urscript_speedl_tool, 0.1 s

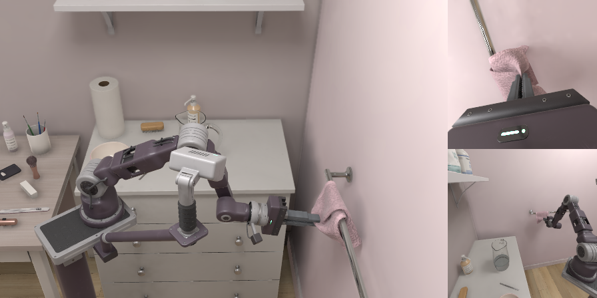R 264 1012 963, 98 17 3, -17 98 -1, 4. Camera 1211, 0 62 79, 100 -1 0

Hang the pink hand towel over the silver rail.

speedl(in_tool([0.000, 0.000, 0.000, 0.00, 0.00, 0.00]), a=5)
rq_move(255)
